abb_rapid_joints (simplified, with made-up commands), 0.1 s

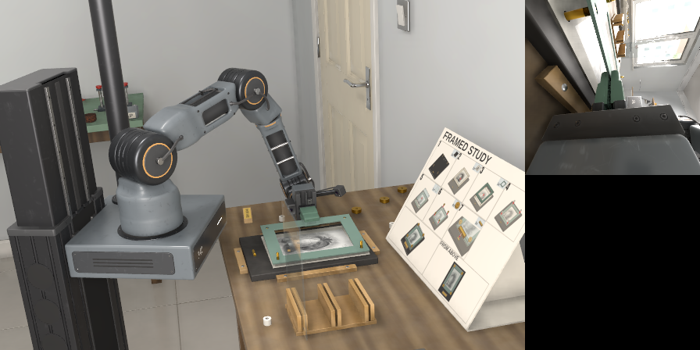R joints -54 67 91 -55 95 -108, 392 201 47, 33 -93 -14, 5 -13 99, 2. Torso joints 539. Base. Camera 611 -1324 711, -20 92 -33, 98 19 -8
MoveAbsJ [-54.4,67.2,90.6,-54.7,94.9,-108.4], v10, fine, tool0;
g_MoveTo 1.8;
Set_torso [538.8];
Set_base [0.0,0.0,0.0];

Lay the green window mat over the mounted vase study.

MoveAbsJ [-54.3,64.2,92.8,-53.1,89.8,-108.7], v150, fine, tool0;
g_MoveTo 16.8;
